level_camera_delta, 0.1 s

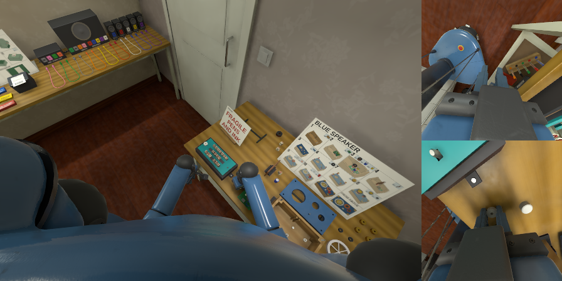R 153 868 238, 0 100 0, 94 0 34, 22. L -108 890 282, 0 100 0, 51 0 86, 20. Base. Camera 1642, 0 86 51, 100 0 0

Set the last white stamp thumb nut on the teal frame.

R500486500500499500497 L500500500 B500500500
